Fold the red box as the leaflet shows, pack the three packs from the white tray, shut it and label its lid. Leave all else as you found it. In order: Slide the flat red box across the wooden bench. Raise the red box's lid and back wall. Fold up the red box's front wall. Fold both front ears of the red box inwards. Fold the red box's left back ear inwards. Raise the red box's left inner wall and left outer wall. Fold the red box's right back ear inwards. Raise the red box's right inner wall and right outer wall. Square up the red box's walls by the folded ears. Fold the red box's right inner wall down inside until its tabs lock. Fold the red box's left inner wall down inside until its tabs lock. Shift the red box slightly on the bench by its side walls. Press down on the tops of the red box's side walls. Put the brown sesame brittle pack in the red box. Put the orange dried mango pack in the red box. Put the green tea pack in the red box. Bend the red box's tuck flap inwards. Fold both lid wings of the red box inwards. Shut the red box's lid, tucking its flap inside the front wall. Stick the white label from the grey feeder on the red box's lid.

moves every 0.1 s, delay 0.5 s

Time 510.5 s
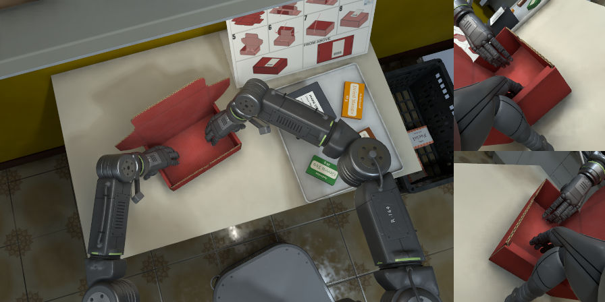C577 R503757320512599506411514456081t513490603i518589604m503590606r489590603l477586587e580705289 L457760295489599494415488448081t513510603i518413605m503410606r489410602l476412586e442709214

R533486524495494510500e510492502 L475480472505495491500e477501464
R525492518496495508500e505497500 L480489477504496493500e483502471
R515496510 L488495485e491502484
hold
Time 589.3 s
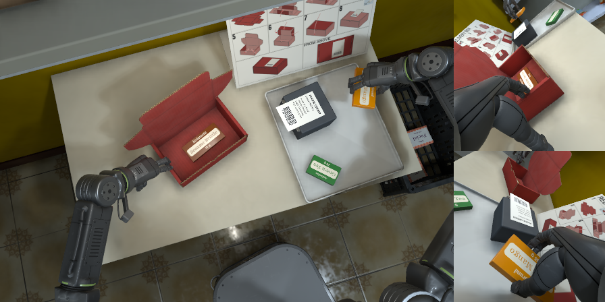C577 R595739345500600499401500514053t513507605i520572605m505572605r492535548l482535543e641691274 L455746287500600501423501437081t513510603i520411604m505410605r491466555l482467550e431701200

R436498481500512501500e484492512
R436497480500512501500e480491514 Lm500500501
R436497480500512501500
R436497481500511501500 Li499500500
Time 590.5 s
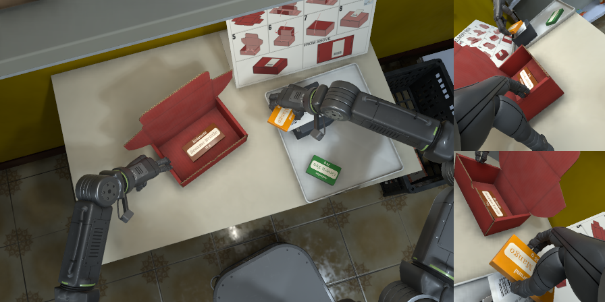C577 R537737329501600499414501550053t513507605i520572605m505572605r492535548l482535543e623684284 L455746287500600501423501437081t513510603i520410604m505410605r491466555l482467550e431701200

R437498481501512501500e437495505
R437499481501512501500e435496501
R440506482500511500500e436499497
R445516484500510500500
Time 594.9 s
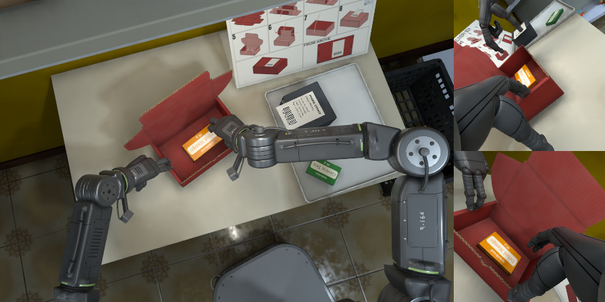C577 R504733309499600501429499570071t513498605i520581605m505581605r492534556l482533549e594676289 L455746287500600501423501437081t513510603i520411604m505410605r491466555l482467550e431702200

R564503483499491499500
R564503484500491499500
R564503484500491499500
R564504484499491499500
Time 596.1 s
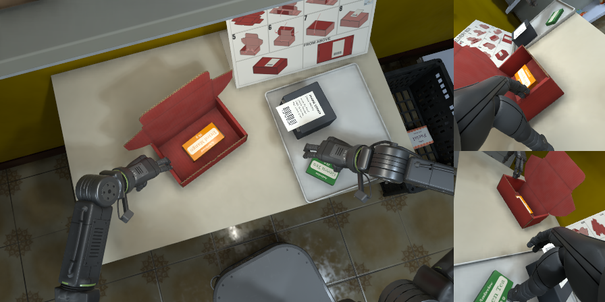C577 R568735295499600501411499546071t513498605i520581605m505581605r492534556l482533549e658693255 L455746287500600501423501437081t513510603i520411604m505411605r491466555l482467550e431702200

hold
R500500499
hold
R501501499
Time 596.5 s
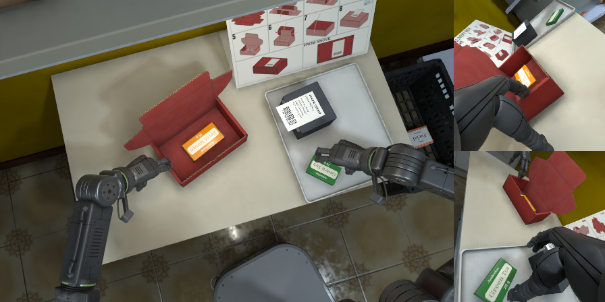C577 R571736294499600500411500545071t513498605i520581605m505581605r492534556l482533549e659695252 L455746287500600501423501437081t513510603i520411604m505411605r491466555l482467550e431702200

Lm500501500
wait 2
R500499500
Rt500497500i500505499m500502500r500500501
Rt500487497i499515495m500510497r499501512l501499506
Rt500478491i498523489m499517494r498520535l499504524
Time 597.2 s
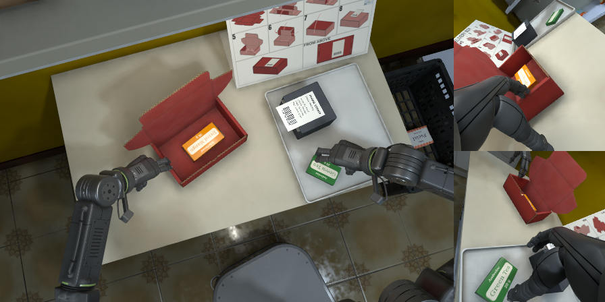C577 R571736294500600500411500545071t513498605i520581605m505581605r492534556l482533549e660695252 L455746287500600501423501437081t513510603i520411604m505411605r491466555l482467550e431702200

Rt500476486i498522487m498524488r495556538l495533538
Rt498483488i499516489r499574520l490566520
Rt500492492m499512492r500559499l492565500 Lm500500501
Rt500497496m500507495r502525493l499543482
Rr501510494l502512490
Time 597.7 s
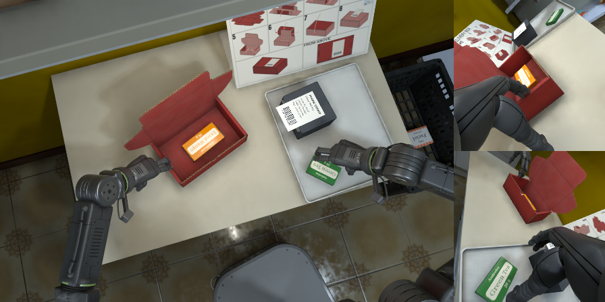C577 R571736294500600500411500545081t513486602i519594601m505590603r491535570l484532557e659695252 L455746287500600501423501437081t513510603i520411604m505411605r491466555l482467550e431702200

R500500499t500502502i500496503m500497503r500498502l503496504
R500505499t500508507i500490508m500490508r500492506l502495505
R500510499t500511509i500487509m500488509r500488509l501495505
R500515499t500511507i500488508m500489508r500490507l501496503
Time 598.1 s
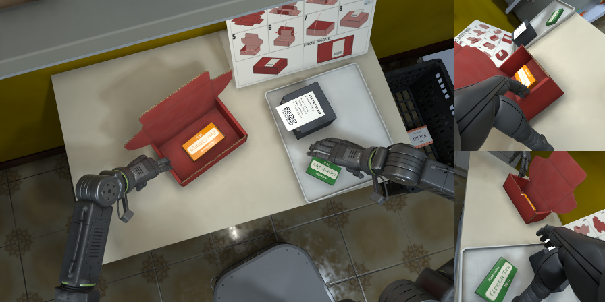C577 R571736294500600500411500545081t512470590i518610590m503609592r490607591l473600576e659695252 L455746287500600501423501437081t513510603i520411604m505410605r491466555l482467550e431702200

R500517499t500507504i500494504m500495503r500496503 Lm501501500
R500518499t500505502i500497502m500496502r500498502
R500516499i499496502m500497501
R500511499t500495497i500499500m500498501
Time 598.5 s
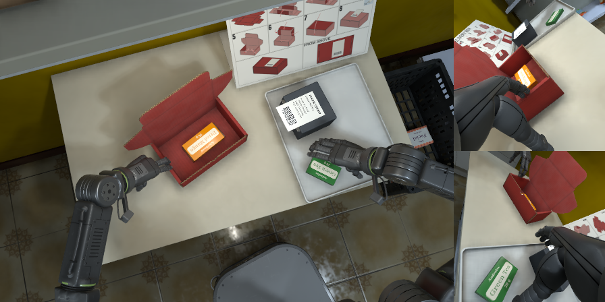C577 R571737294500600499411500545081t512475595i518602597m504602598r490601595l476596579e660695252 L455746287500600501423501437081t513510603i520411604m505410605r491466555l482467550e431702200

Rt500499500
Rt500506502i500496501m500498500 Lm500500501
Rt501520506i500489504m500495501
R500500499t500501500i500501500m500501500
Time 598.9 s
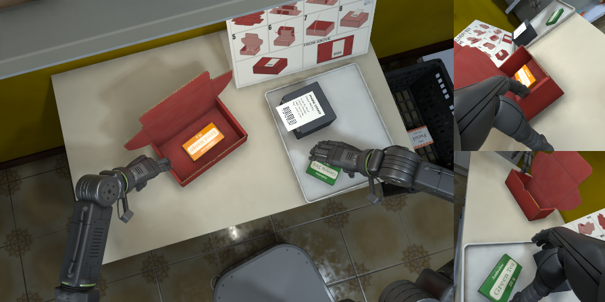C577 R571742294500600500411500545081t512483600i518595601m504596601r490596599l477593582e660695252 L455746287500600501423501437081t513510603i520411604m506410605r491466555l482467550e431702200

Rt500503501i500500501m500499501
R500507499t500491498i500507498m500503500
R499520499
R499533499
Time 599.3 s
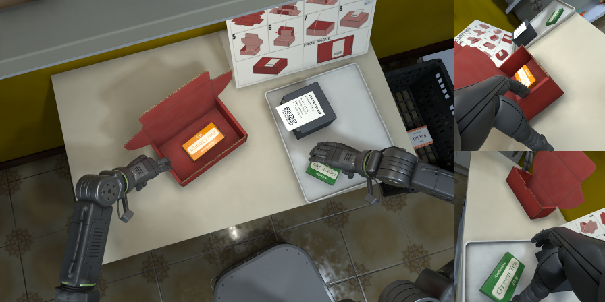C577 R571745294500600500411500545081t513489602i518590603m504593602r490596600l477593582e659695252 L455746287500600501423501437081t513510603i520411604m506410605r491466555l482467550e431702200

R500541499t500498499i500501499
R500541499
R500535499
R500525498
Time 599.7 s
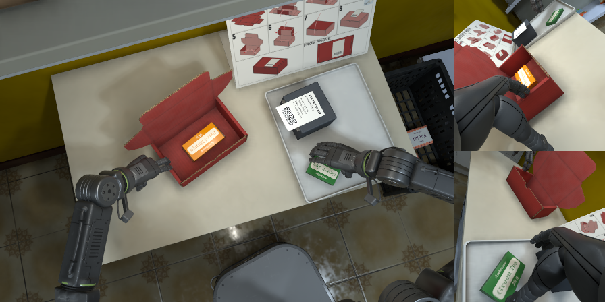C577 R571746294500600500411500545081t513488602i518593602m504594603r490596600l477593582e659695252 L455746287500600501423501437081t513510603i520411604m505410605r491466555l482467550e431702200

R500514499 Lm500501500
hold
R500501499
hold
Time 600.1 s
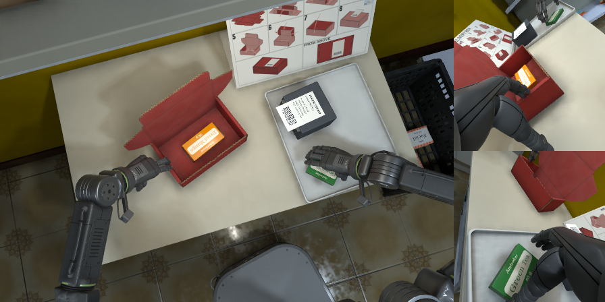C577 R571758294500600499411500545081t513485601i518594601m504595603r490596600l477593582e658695254 L455746287500600501423501437081t513510603i520411604m505410605r491466555l482467550e431702200

hold
hold
hold
R499499500
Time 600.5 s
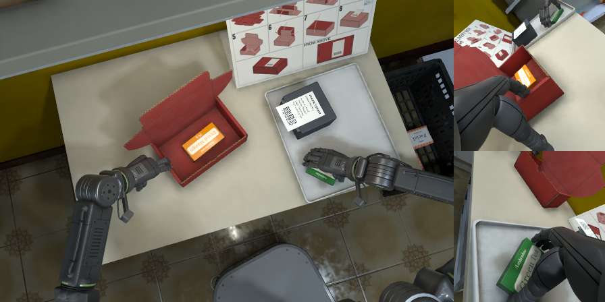C577 R571764294500600499411500545081t513485600i518594601m504595603r490596600l477593582e657696256 L455746287500600501423501437081t513510603i520411604m505410605r491466555l482467550e431702200

hold
Lm500500501
R500499499 Li501500500
hold
R500499499
hold
Rt500505503i500496503m500495503r500493503l500495504 Li499500500
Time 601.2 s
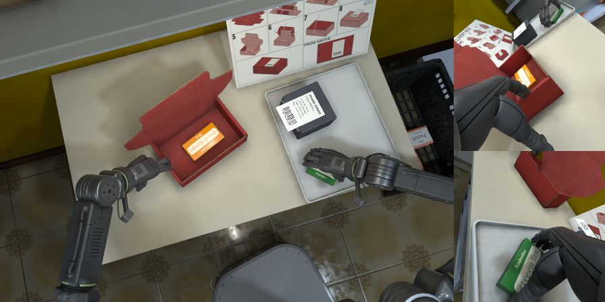C577 R571763294500600500411500545081t513485600i518594601m504595603r490596600l477593582e657696256 L455746287500600501423501437081t513510603i520411604m505410605r491466555l482467550e431702200

hold
Ri500495503m500494502r500493502
Rt500506502i500494502m500494500r500494500l500495503
Ri500495502m500494500
Rt500501500i500499500m500495500r499495500
Rm500494500r499494500
Rt500505502i500497501m500499501r500499500l500497502 Lm500501500
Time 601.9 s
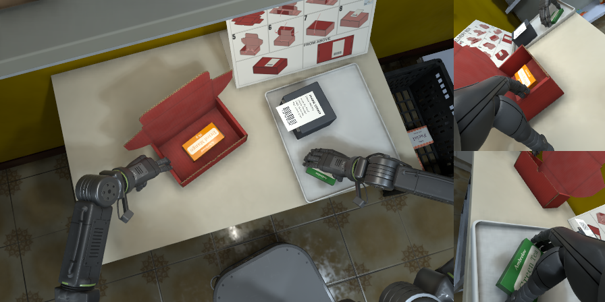C577 R571763294500600500411500545081t513488603i518591603m504591605r490590602l477589585e657696256 L455746287500600501423501437081t513510603i520411604m505410605r491466555l482467550e431702200

Rt500515504i500494502m500498501r500499500
Rt500524505i500491503m500497501r501498501
R500494499t500525504i500490502m500496500
R500485499t499524504m500494500 Lm500501501
